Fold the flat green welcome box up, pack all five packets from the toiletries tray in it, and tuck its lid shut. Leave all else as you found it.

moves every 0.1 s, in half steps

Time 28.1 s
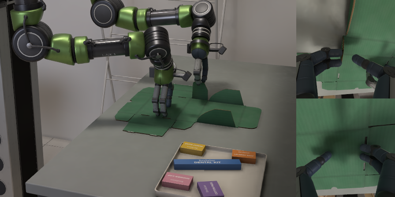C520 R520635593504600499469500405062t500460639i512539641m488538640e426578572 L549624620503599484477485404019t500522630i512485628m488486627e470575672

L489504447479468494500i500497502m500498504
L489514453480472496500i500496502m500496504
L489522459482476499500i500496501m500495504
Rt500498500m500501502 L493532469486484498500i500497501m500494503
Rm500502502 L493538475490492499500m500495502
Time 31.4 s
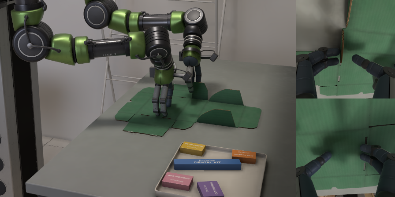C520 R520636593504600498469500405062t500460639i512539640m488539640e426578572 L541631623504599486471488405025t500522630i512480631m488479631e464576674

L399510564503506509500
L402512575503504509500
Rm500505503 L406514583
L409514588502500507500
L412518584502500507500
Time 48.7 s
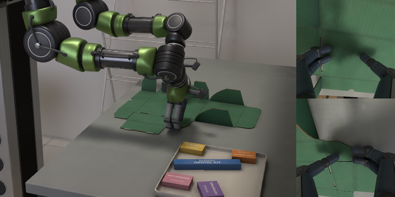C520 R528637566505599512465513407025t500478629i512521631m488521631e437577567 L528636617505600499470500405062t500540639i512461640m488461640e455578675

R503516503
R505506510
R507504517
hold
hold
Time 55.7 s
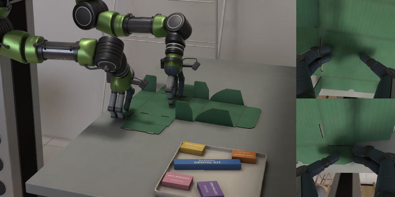C520 R488636583504599512465512407027t500478629i512522632m488522632e395574577 L528636617505600499470500405062t500540639i512461640m488461640e455578675

R507470517 Lt500504501
R512466524i500493497
R514466529m500493497 Lm500500503
R518466539499500496500i500492497
R520472546498498493500
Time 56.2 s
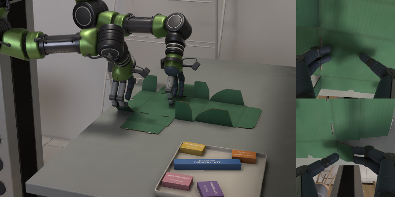C520 R489628587505599511465512407026t500478629i512521630m488521630e395574575 L528636617505600499469501405062t500539638i512461640m488460640e455578675

R521480554501488490500m500494499
R520488558503476489500 Lt500505502
R520498560508468488500i500498501m500499502 Lm500501503
R516506559510466488500i500501502m500503503
R516516553511468491500i500502503m500505504 Lt500505501
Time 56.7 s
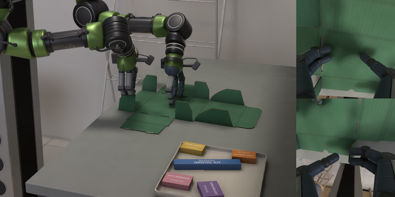C520 R493625600511598515482516403019t500478629i512515628m488514628e398575571 L528636617505600499469500405063t500540639i512461640m488461640e455578675

R513526546510474495500i500503503m500506504 Lm500500502
R512534535509482497500i500504503m500504502 Lt500504501
R511540526509492498500i500505502
R507540519i500505502m500502500
R507538512i500504501
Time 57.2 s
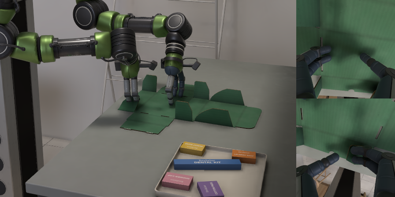C520 R496632608512597522495523403024t500478629i512519631m488520631e403576570 L528636617505600499469500405063t500541639i512461640m488461640e455578675

R504532507i500503501
R501528502
R500520500i500500499
R501512498
R498492491498504501500 Lt500504500m500500502
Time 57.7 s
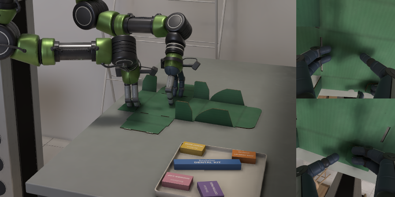C520 R496636608512597522495523403024t500478629i512520630m488519629e404576570 L528636617505600499469500405062t500540639i512461640m488461640e455578675

R495470482495512503500
R492454471491520502500m500503502
R489454459489524501500
R486468450487528502500m500501500
R487484446487530502500m500499500
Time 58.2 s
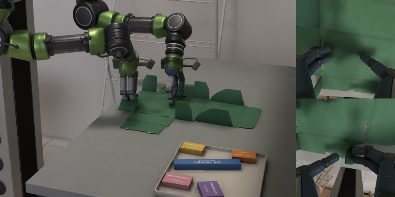C520 R494628601513598514481517403026t500478629i512521630m488521631e398575570 L528636617505600499469501405063t500541638i512461640m488461640e455578675

R491494460489522503500
Lt500503502
R500500494
R500502500500500500500
hold
hold
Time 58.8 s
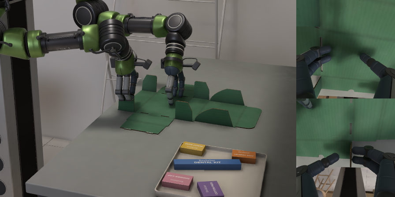C520 R493628596513599508471512405025t500478629i512521630m488520631e394574570 L528636617505600499469500405062t500540639i512461640m488461640e455578675

R498504499495502488500t500504500i500496500m500496500 L494504500500494500500
R494506498488504478500t500505500i500495500m500495500 L490492497500486500500
R489508497484506470500t500505500m500495500 L485490494499476502500m500500502
R484506497483506468500t500501499i500499499m500498499 L481490492498466501500t500501500
R482506499483506468500t500506497i500495498m500495498 L479494492498462501500t500498499m500501499
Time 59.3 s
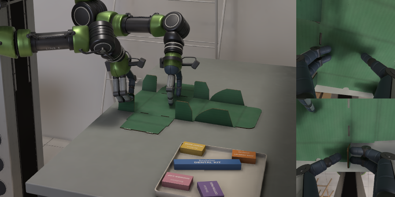C520 R492629595528596500470509405016t500483629i512517630m488515631e386571566 L527634616504600499481500402065t500543640i512461640m488460642e452578676

R484506499483506466500t500502499i500499500m500498499 L478498489498460499500t500497499
R486508498483506466500t500506497i500496498m500495498 L481502488498460499500m500500498
R489508497483506468500t500498502i500501501m500501501 L483504489498460501500
R489508497483506468500t500498502i500500501 L486508492498464501500
R488508498484504468500 L487512494498472501500
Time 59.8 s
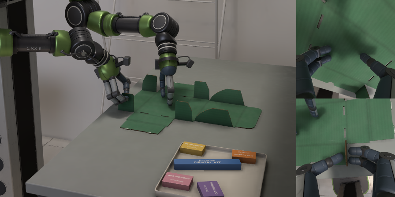C520 R490630594551585485467504406011t500485628i512514630m488513630e378566554 L523635614503600499512499401062t500540639i512461640m488461640e447578679

R491506502490502476500 L490520497
L494526498
L496526501500498500500m500501501
L495526503
Lm500502502
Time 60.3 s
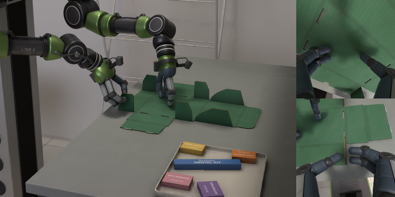C520 R489631595559578481466503406013t500484629i512515630m488514630e378564547 L522636613504600499519499402063t500540639i512460639m488460638e446578680

hold
Lm500502503
Rt500504500i500496500m500496500 Li500501502m500503503
Rt500505500i500495500m500495500
R502500501m500495500 Li500502502m500503504
Rt500505500i500495500m500495500
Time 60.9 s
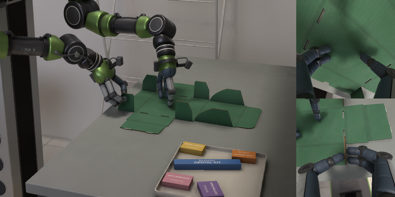C520 R489631595559579481466503406004t500489629i512510630m488509631e378564547 L522636613504600500519499402063t500540639i512461640m488460639e446578679

Rt500505500i500495500m500495500 Lm500503504
R502500501t500505500i500495500m500495500
Rt500502498i500498498m500498498 Lm500503503
Rt500508493i500494495m500494495
Rt500514488i500490492m500489492 Lm500504503
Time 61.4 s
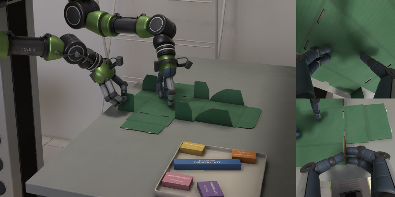C520 R489631595559579481466503406000t500492629i512508630m488507630e378564547 L522636613503600500519500402063t500540639i512461640m488460639e447578679

Rt500515488i500489493m500488492
Rm500488493
Rt500514490i500489494 Lt500499500
R502498501501500502500
R507494498506500516500
